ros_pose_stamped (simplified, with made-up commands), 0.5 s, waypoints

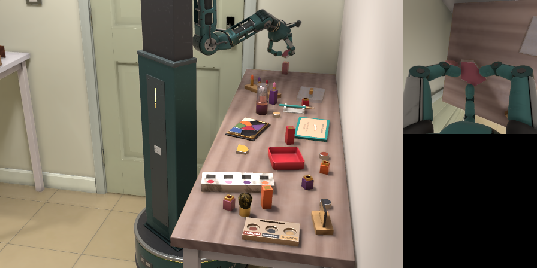R 492 -67 128, 48 -8 -87, -85 -27 -44, 38, tips 0 -27 137, 25 14 137, -23 13 136. Base. Camera -1196 -1490 710, 59 70 -41, 77 -64 0
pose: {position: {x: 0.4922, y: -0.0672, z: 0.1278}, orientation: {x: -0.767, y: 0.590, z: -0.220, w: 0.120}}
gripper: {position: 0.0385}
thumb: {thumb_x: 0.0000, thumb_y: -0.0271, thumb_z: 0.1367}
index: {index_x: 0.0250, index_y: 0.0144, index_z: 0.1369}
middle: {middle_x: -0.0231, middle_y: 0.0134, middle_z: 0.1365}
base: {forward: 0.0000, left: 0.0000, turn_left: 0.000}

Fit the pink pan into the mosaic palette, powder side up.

pose: {position: {x: 0.3955, y: -0.2464, z: 0.1630}, orientation: {x: -0.718, y: 0.608, z: -0.339, w: 0.015}}
gripper: {position: 0.0237}
thumb: {thumb_x: 0.0000, thumb_y: -0.0232, thumb_z: 0.1348}
index: {index_x: 0.0189, index_y: 0.0114, index_z: 0.1338}
middle: {middle_x: -0.0192, middle_y: 0.0114, middle_z: 0.1345}
